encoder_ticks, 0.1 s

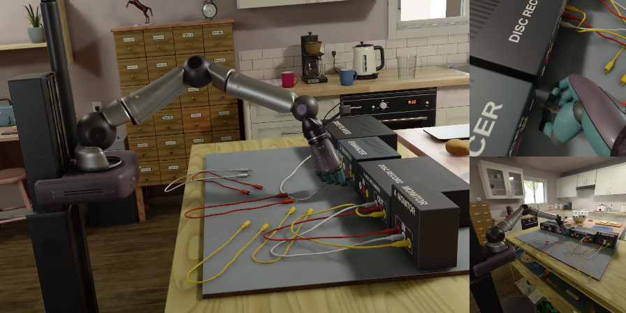R joints -16 66 -49 59 36 48 84, 762 -108 40, 43 31 -85, -7 -93 -37, 0, tips 18 35 106, 19 56 108, 6 45 62, -10 43 56, -22 42 51. Torso joints 707. Base. Camera 419 -1499 547, 3 96 -28, 100 -5 -8
1865,2804,1488,2725,2463,2589,3007,0,18,35,106,19,56,108,6,45,62,-10,43,56,-22,42,51,707,0,0,2048

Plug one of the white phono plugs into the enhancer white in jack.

1871,2812,1487,2704,2461,2597,3015,0,19,42,103,20,50,105,6,45,63,-10,43,56,-22,42,51,707,0,0,2048
